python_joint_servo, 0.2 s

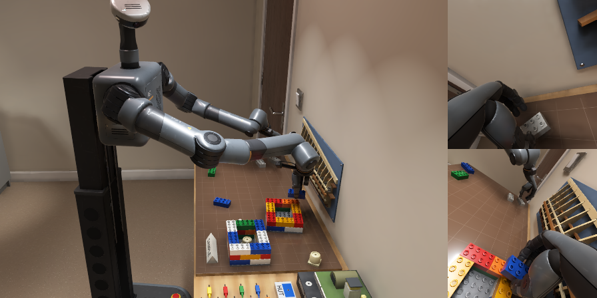R joints 63 26 -59 57 95 -59 -52, 659 -16 110, -1 0 -100, 13 99 0, 28, tips 17 23 123, 25 67 125, 6 68 124, -13 42 58. L joints 15 54 -30 88 19 -62 73, 599 446 65, 1 -1 -100, -77 -64 0, 42, tips 16 -17 123, 26 -76 125, 6 -76 125, -13 -40 66. Torso joints 785. Base. Camera 477 -1283 825, -7 91 -40, 100 8 2
right.servo_j([1.094, 0.447, -1.030, 1.000, 1.655, -1.030, -0.908])
right.gripper.move(0.028)
right.move_thumb(0.017, 0.023, 0.123)
right.move_index(0.025, 0.067, 0.125)
right.move_middle(0.006, 0.068, 0.124)
right.move_ring(-0.013, 0.042, 0.058)
left.servo_j([0.261, 0.935, -0.529, 1.536, 0.335, -1.082, 1.271])
left.gripper.move(0.042)
left.move_thumb(0.016, -0.017, 0.123)
left.move_index(0.026, -0.076, 0.125)
left.move_middle(0.006, -0.076, 0.125)
left.move_ring(-0.013, -0.040, 0.066)
torso.move(0.785)
base.move(0.000, 0.000, 0.000)

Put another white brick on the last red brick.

right.servo_j([1.072, 0.542, -1.007, 1.005, 1.740, -1.104, -1.062])
right.gripper.move(0.013)
right.move_thumb(0.018, 0.031, 0.122)
right.move_index(0.025, 0.063, 0.124)
right.move_middle(0.006, 0.064, 0.124)
right.move_ring(-0.013, 0.041, 0.059)
left.servo_j([0.261, 0.935, -0.530, 1.535, 0.334, -1.082, 1.271])
left.move_thumb(0.017, -0.017, 0.123)
left.move_index(0.026, -0.075, 0.124)
left.move_middle(0.006, -0.077, 0.125)
